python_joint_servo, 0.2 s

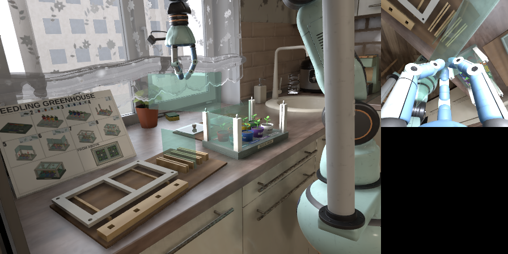R joints -30 10 75 -3 89 99, 414 221 323, 1 0 -100, 35 -94 0, 5, tips 0 -8 146, 10 6 148, -11 6 148. Torso joints 304. Base. Camera -236 773 397, 72 -63 -28, -67 -74 -7
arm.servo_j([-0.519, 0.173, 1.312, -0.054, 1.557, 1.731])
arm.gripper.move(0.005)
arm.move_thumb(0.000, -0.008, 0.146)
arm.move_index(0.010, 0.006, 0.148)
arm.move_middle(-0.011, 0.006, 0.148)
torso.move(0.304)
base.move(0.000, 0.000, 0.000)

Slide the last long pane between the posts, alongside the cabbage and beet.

arm.servo_j([-0.450, 0.084, 1.361, -0.052, 1.589, 1.504])
arm.gripper.move(0.000)
arm.move_thumb(0.000, 0.005, 0.138)
arm.move_index(0.008, -0.002, 0.145)
arm.move_middle(-0.010, -0.002, 0.145)
